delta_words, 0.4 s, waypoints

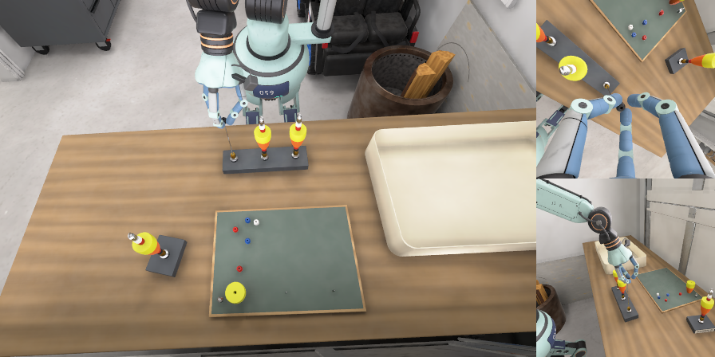R -120 469 395, -9 94 -34, -95 -18 -27, 13, tips 0 -14 146, 10 6 145, -15 9 146. Base. Camera 689, -3 89 46, 100 4 0

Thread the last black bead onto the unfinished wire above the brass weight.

R left 5 down 8 away 7 tipaway 1 tipleft 1 close 3t500501499i500500500m503499499 B500500500
